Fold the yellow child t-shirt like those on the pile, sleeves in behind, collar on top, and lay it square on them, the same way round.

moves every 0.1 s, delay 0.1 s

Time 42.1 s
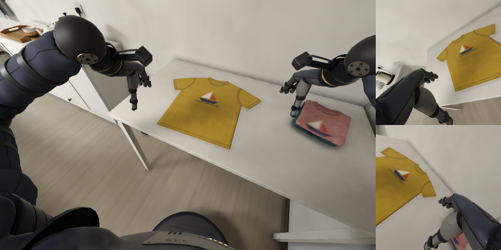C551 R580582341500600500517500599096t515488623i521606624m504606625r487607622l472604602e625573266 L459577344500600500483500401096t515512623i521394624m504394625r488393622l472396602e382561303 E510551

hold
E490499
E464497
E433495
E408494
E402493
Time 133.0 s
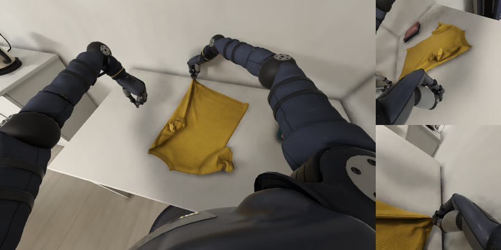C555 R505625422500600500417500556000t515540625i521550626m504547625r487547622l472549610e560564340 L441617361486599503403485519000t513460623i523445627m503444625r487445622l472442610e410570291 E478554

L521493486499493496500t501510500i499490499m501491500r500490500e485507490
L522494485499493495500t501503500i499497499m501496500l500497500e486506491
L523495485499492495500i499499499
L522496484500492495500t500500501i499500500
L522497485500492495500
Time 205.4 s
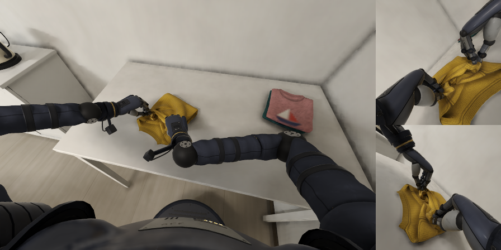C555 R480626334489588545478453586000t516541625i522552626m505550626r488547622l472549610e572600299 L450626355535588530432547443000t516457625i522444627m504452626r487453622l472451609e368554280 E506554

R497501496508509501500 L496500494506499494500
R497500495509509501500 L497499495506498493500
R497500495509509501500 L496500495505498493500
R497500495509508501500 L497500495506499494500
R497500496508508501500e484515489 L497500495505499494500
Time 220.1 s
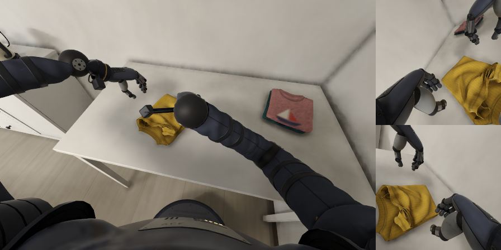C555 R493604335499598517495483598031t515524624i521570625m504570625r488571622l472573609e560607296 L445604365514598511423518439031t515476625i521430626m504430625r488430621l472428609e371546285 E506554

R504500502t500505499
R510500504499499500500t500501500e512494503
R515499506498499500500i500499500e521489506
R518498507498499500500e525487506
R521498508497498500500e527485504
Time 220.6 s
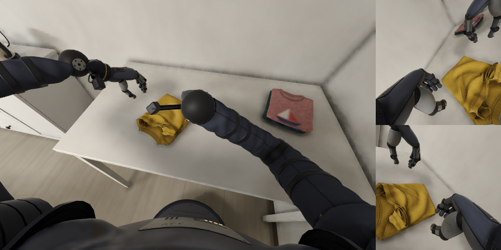C555 R498603337499599516494484599028t515525624i521569625m504569625r488569622l472571609e565605297 L445604365514598511423518439031t515476625i521430626m504430625r488430621l472428609e371546285 E506554

R524498510497499499500e527488501
R525498511497499499500e524494497
R526498511496498500500e522496495
R527498511496498500500
R528498511497498500500
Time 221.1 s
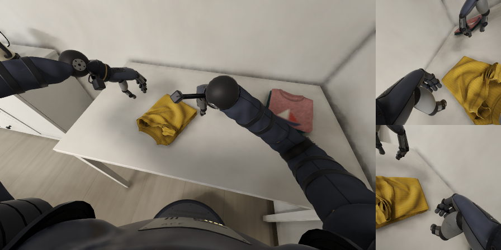C555 R511603342500600509490491599029t515525624i521569625m504569625r488569622l472571609e579600297 L445604365514598511423518439031t515476625i521430626m504430625r488430621l472428609e371546285 E506554

R527498510497498500500
R525498510497499499500
R523499510497499499500
R521499509497499500500
R518498507497499500500
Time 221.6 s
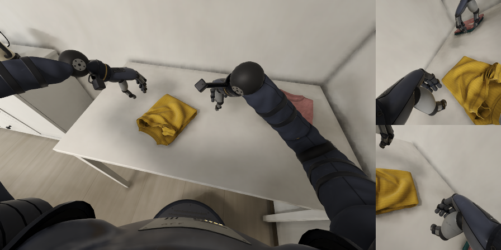C555 R525602348500600503488497599029t515525624i521569625m504569625r488569622l472571609e589598293 L445604365514598511423518439031t515476625i521430626m504430625r488430621l472428609e371546285 E506554

R515499505
R509499503
hold
hold
hold
L501500500
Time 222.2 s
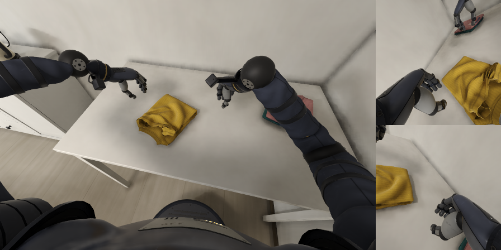C555 R530601350500600501487499599029t515525624i521569625m504569625r488569622l472571609e593597292 L445604365514598511423518439031t515476625i521430626m504430625r488430621l472428609e371546285 E506554

L505498500501501499500
L510494500502502497500
L515490501503503494500
L520487502505504492500
L525483503507504490500
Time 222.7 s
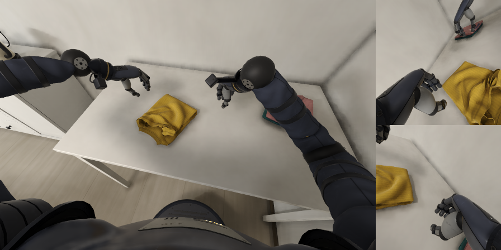C555 R530601350500600501487499599029t515525624i521569625m504569625r488569622l472571609e593597292 L451601365521597514422525443031t515476625i521430626m504430625r488430621l472428609e371546286 E506554

L529479503508504488500e502502504
L531475505509503486500e503500505
L531471506509501485500e505502508
L530469508510499484500e506502509
L528468509510497484500e506502509
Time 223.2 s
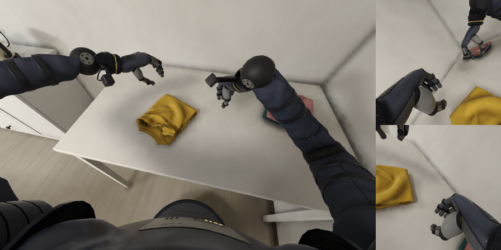C555 R530601350500600501487499599029t515525624i521569625m504569625r488569622l472571609e593597292 L468587369545585528429553453031t515476625i521430626m504430625r488430621l472428609e373548289 E506554

L524469511509494485500e506505509
L520471513508491486500
L516475515507489488500e507505510
L511481515504486491500e506507509
L506489515501484494500e509507511
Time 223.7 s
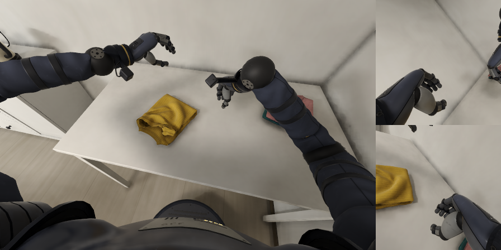C555 R530601350500600501487499599029t515525624i521569625m504569625r488569622l472571609e593597292 L480570377558566548453575454031t515476625i521430626m504430625r488430621l472428609e377549295 E506554

L502497513497484497500e507506509
R500500500 L500503510494484501500e507508509
L498510505491485504500e507507508
L498518499488488507500e508504508
L498524493486491511500e508505508
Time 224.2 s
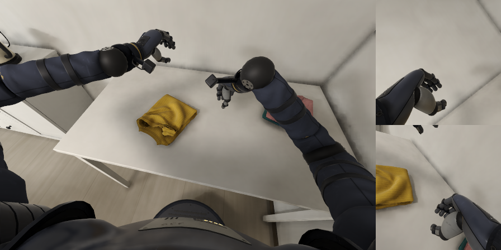C555 R530602350500600501487499599029t515525624i521569625m504569625r488569622l472571609e593597292 L479572382542572556469569435031t515476625i521430626m504430625r488430621l472428609e381553300 E506554

L500527485484494513500e507506508
L500529478482498514500e507506507
L501530472481501515500e507504507
L501528467481505516500e506504506
L501525464481508515500e505506505
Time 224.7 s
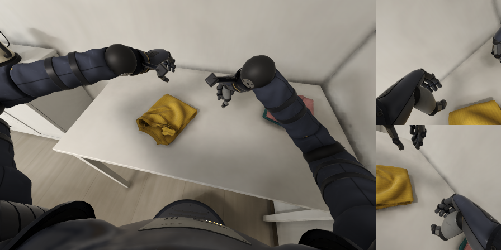C555 R530601350500600501487499599029t515525624i521569625m504569625r488569622l472571609e593596292 L478588370517594530459535416031t515476625i521430626m504430625r488430621l472428609e385555304 E506554

L501521462482509514500e505505505
L500517462483511513500e506505505
L499513464485512512500e504503504
L499510468487511510500e504502504
L499507472489510508500e503504503
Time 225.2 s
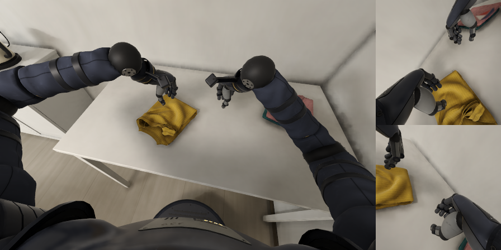C555 R530601350500600501487499599029t515525624i521569625m504569625r488569622l472571609e593596292 L477599348495600498439496421031t515476625i521430626m504430625r488430621l472428609e387558306 E506554

L498504477491509506500e503504502
L498503482493507504500e501502501
L499502489495505503500e502500502
L499501495e502502501
L500499499e500501500
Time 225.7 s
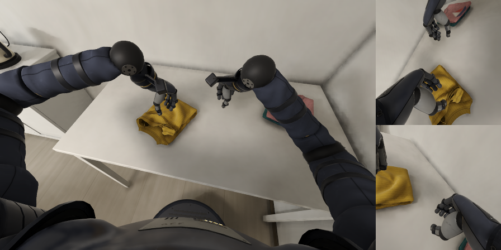C555 R530601350500600501487499599029t515525624i521569625m504569625r488569622l472571609e593596292 L476601338485598486430480432031t515476625i521430626m504430625r488430621l472428609e389559307 E506554

hold
hold
hold
L501504499t500506500i500494500m500494500r500494500l500494500
L503509497t500512500i500488500m500488500r500488500l501490500
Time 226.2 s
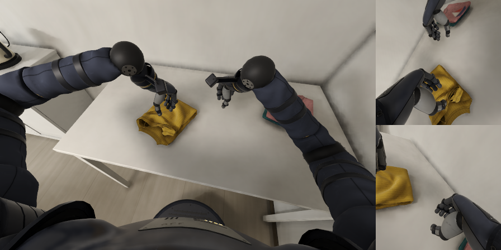C555 R530601350500600501487499599029t515525624i521569625m504569625r488569622l472571609e593597292 L476601338485598486430480432031t515476625i521430626m504430625r488429621l472428609e389560307 E506554

L503512496499501500500
L503513496l500495500
L503515496500500500500l499497500
L504516496
L503516496
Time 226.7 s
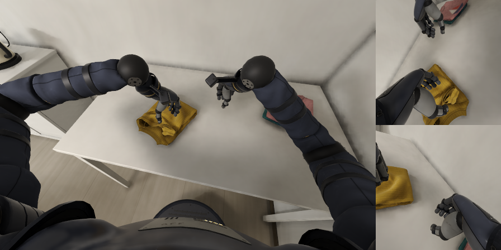C555 R530601350500600501487499599029t515525624i521569625m504569625r488569622l472571609e593597292 L478608335485598485429479432055t515488625i521418626m504418625r488418621l472417609e390563307 E506554

L502516496
L501516497
L500516497
L500515497
L499514497
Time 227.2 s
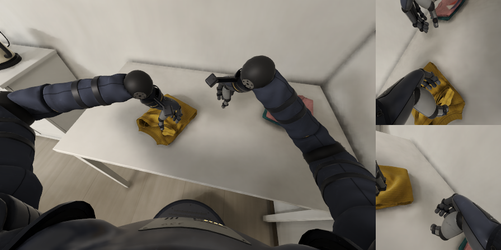C555 R530601350500600501487499599029t515525624i521569625m504569625r488569622l472571609e593597292 L479617334485598485429479432055t515488625i521418626m504418625r488418621l472416609e390568307 E506554

L499513498
L499511499
L499510498
L499508499
L499504499
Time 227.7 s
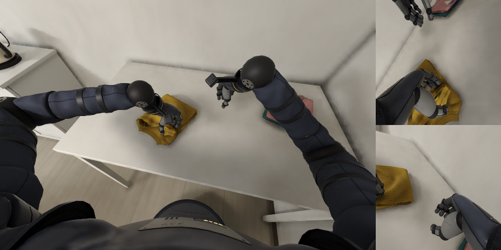C555 R530601350500600501487499599029t515525624i521569625m504569625r488569622l472571609e593597292 L478624333485598485429479432055t515488625i521418626m504418625r488418621l472416609e389571306 E506554

hold
L500500500
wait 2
L499500497
L497500495
L496500494
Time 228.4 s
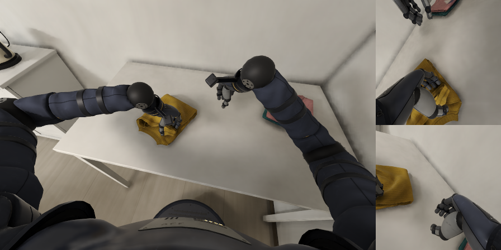C555 R530601350500600501487499599029t515525624i521569625m504569625r488569622l472571609e593597292 L478624332485598485429479432055t515488625i521418626m504418625r488418621l472416609e389571305 E506554

L496500493
L496500493e496496497
L495500493
L495500493
L495501492
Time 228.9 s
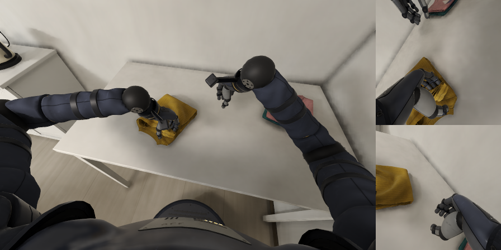C555 R530601350500600501487499599029t515525624i521569625m504569625r488569622l472571609e593597292 L476625329485598485429479432055t515488625i521418626m504418625r488418621l472416609e386570303 E506554

L495501492
L495500492
L495500491
L495501491
L495501491
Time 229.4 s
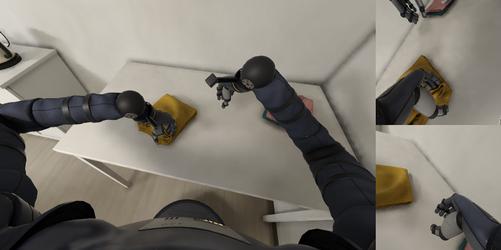C555 R530601350500600501487499599029t515525624i521569625m504569625r488569622l472571609e593597292 L473625324485598485429479432055t515488625i521418626m504418625r488418621l472416609e383570300 E506554

L494501492
L494501491
L494501490
L494501490
L495501491
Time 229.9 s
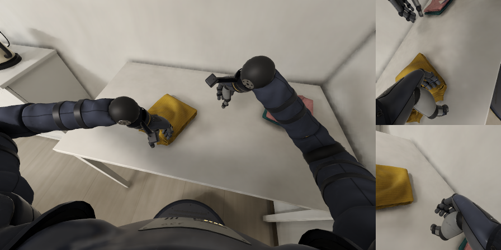C555 R530601350500600501487499599029t515525624i521569625m504569625r488569622l472571609e593597292 L470625319485598486429479432055t515488625i521418626m504418625r488418621l472416609e380570296 E506554

L495501492
L495501492
L495501493
L496500494
L496499495
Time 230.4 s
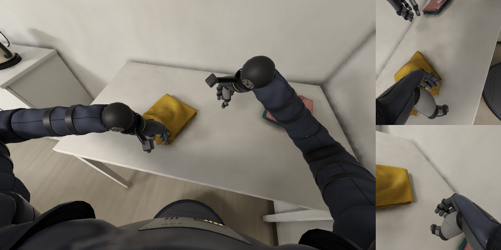C555 R530601350500600501487499599029t515525624i521569625m504569625r488569622l472571609e593597292 L467626315485598486429479432055t515488625i521418626m504418625r488418621l472416609e377570293 E506554

L497497495
L497495496
L497493497
L497492497
L498493498
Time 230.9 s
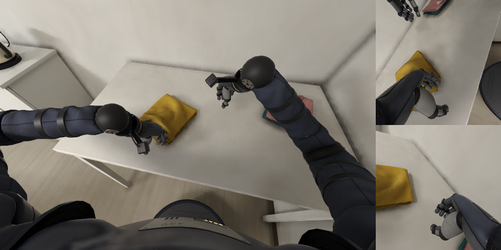C555 R530601350500600501487499599029t515525624i521569625m504569625r488569622l472571609e593597292 L465624312485598485429479432055t515488625i521418626m504418625r488418621l472416609e375569290 E506554

L499495499
hold
L500500500
hold
L500500500t500495500i500504500m500504500r500504500l500505500
R498501502499500501500 L500496503t500487500i500512500m500512500r500512500l500512500
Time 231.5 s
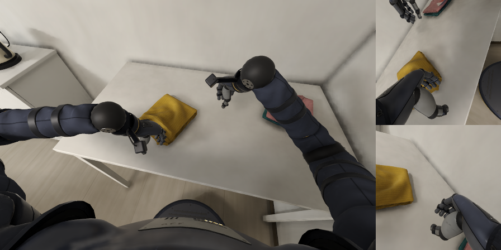C555 R530601350500600501487499599029t515525624i521569625m504569625r488569622l472571609e593597292 L464622312485598485429479432055t515488625i521418626m504418625r488418621l472416609e374567290 E506554

R496502503499501501500 L500491506i500512500m500512500r500512500
R495502504499503501500 L501488508499499499500t500490498i500505499m500502499r500506500l500504500
R494502505499503502500 L501487510t500499500i500503500m500502500r500502500l500502500
R494502505499503502500 L500487512500499499500t500492498i500506499m500503500r500501500
R494503505499503502500 L500488513500499499500t502479494i500514497m500508499
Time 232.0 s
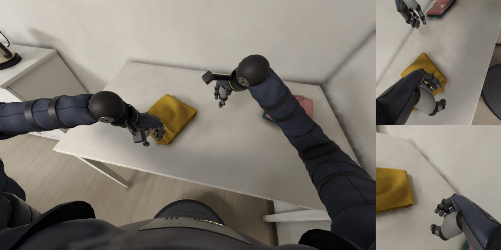C555 R528602352498600499490501600029t515525624i521569625m504569625r488569622l472571609e591597293 L465617316486598485430479432030t515475624i521430625m504429625r488430621l472428609e375566291 E506554

R493503505499504502500 L501489514500499499500t500498500i500502500m500501500
R492504505499504502500 L501491516500499498500t499509502i500494501
R492504506499504502500 L501493519499499498500e502496504
R492504506499504502500 L501495522499499498500e502495505
R492505506499504502500 L501497525499498498500
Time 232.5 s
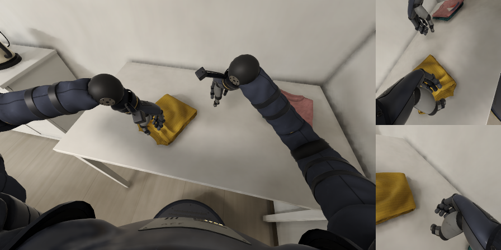C555 R523605355494600497498503600029t515525624i521569625m504569625r488569622l472571609e586598295 L465612325490598483431481431027t515474624i521431625m504431625r488430621l472428609e376564293 E506554

R492505506498504503500 L501497528499498497500
R491505506498504503500 L501497531498498497500
R491506506499505503500 L501498533498498497500
R491506506499505503500 L502497535499499497500
R492506506498505502500 L502498535499498497500
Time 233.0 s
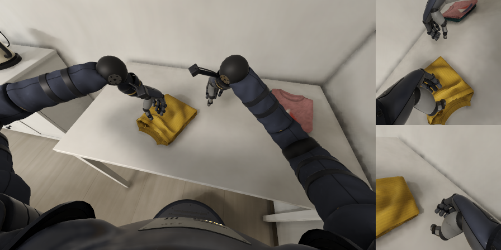C555 R518607358488599495506506600029t515525624i521569625m504569625r488569622l472571609e581599297 L466610342495598480432482429029t515475624i521431625m504431625r488430621l472428609e379563297 E506554

R491506505498505502500 L502499535499498497500
R491506505499505503500 L502499534499498497500
R491507505499505503500 L502499532499498497500
R491507505499505503500 L503500530499498498500e513499512
R491507505500505502500e495499502 L504501527499499498500
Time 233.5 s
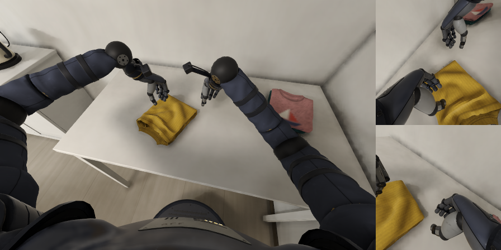C555 R513611361483598493515510598029t515525624i521569625m504569625r488569622l472571609e575601298 L467609361502597477434484427029t515475624i521431625m504431625r488430621l472428609e387565304 E506554

R491507504500505502500e498496503 L504502526500499498500
R492507504499506502500e498497503 L504505524500499498500
R492507504499506502500e497498503 L505507522
R492507504500505502500e497498502 L505509521500499499500
R493507503500504502500e498498502 L505510520500499498500
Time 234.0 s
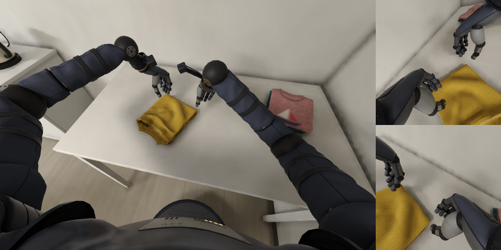C555 R508615364478597494525511596029t515525624i521569625m504569625r488569622l472571609e573600299 L470612374505597475434485427029t515475624i521431625m504431625r488430621l472428609e395566311 E506554

R493506502499504502500e498497502 L505510518500499498500
R493507502499504502500e497498502 L505510517499499499500
R494506503500504502500e496500501 L505510515
R495506503500504502500 L505510513500499499500
R495505502500504501500 L504508511
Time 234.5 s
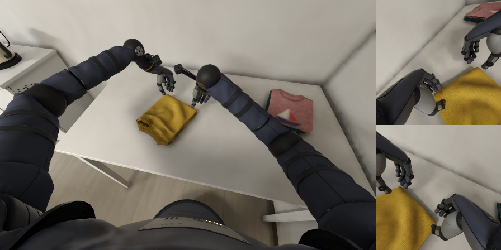C555 R504619365474596495532513594029t515525624i521569625m504569625r488569622l472571609e571599300 L473618384508596474435485426029t515475624i521431625m504431625r488430621l472428609e404569316 E506554

R496504501500503501500 L503507509500500499500
R498502500 L502505506
hold
R500500500
hold
